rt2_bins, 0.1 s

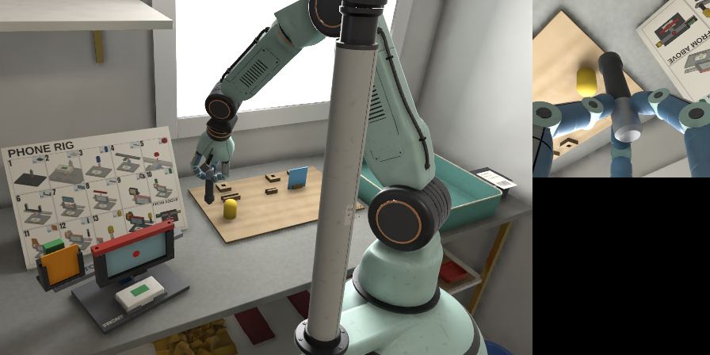R 484 183 204, 35 -2 -94, 87 37 31, 15, tips 0 -15 145, 15 9 146, -13 8 145. Base. Camera -469 579 772, 75 -45 -48, -47 -88 8

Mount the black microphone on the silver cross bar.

0 120 145 129 128 128 130 205 128 128 128 128 128 128 128 128 128 128 128 128
